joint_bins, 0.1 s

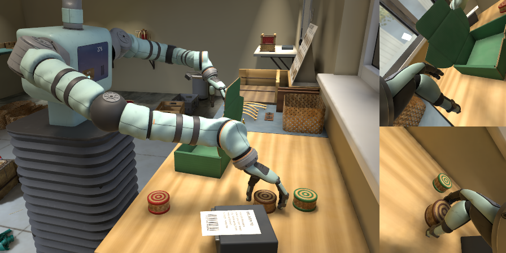R joints 68 34 -60 47 64 -55 55, 702 -238 821, 0 0 -100, 100 -10 0, 66, tips 13 -1 105, 18 78 105, 3 78 105. L joints 44 69 -41 117 75 -55 36, 506 204 935, 14 -10 -98, -80 58 -18, 76, tips 13 5 104, 18 -84 105, 3 -83 105. Torso joints 246. Base. Camera 702 -930 1279, -25 90 -35, 96 26 -2

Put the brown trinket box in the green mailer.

128 128 128 128 128 128 128 186 128 129 128 128 127 128 128 127 128 128 128 128 128 128 128 128 239 128 128 128 128 128 128 128 128 128 128 128 128 128
